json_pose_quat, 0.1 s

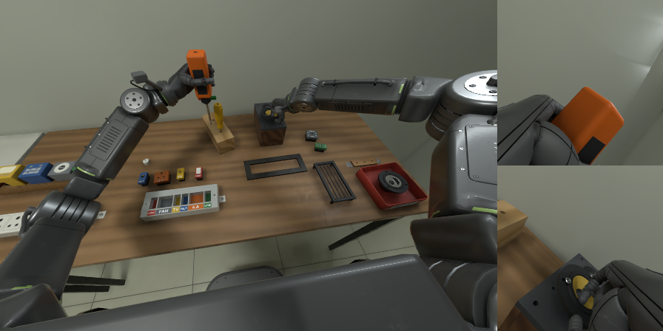R 637 -191 115, 12 11 -99, 98 15 13, 7, tips 13 25 91, 15 51 92, 6 37 53, -9 36 47, -18 35 43. L 594 13 318, -20 -98 6, -96 18 -21, 26, tips 20 -3 104, 17 -44 99, 4 -38 92, -9 -37 91, -24 -43 90. Base. Camera 129 -12 522, 59 -9 -80, -15 -99 0
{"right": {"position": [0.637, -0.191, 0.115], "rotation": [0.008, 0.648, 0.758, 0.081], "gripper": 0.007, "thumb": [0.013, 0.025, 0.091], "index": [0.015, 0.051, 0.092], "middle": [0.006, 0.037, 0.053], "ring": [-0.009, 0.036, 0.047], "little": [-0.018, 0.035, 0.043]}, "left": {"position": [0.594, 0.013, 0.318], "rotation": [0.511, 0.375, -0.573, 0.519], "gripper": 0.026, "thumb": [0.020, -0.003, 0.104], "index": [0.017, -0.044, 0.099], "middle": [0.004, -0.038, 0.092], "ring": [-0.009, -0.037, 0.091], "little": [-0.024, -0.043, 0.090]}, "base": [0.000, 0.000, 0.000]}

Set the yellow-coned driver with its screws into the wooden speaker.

{"right": {"position": [0.636, -0.192, 0.115], "rotation": [0.008, 0.647, 0.758, 0.082], "gripper": 0.000, "thumb": [0.015, 0.045, 0.080], "index": [0.020, 0.031, 0.076]}, "left": {"position": [0.594, 0.013, 0.319], "rotation": [0.511, 0.375, -0.574, 0.518], "gripper": 0.010, "thumb": [0.013, -0.010, 0.105], "index": [0.017, -0.029, 0.091], "middle": [0.006, -0.029, 0.082], "ring": [-0.008, -0.026, 0.081], "little": [-0.017, -0.034, 0.085]}}
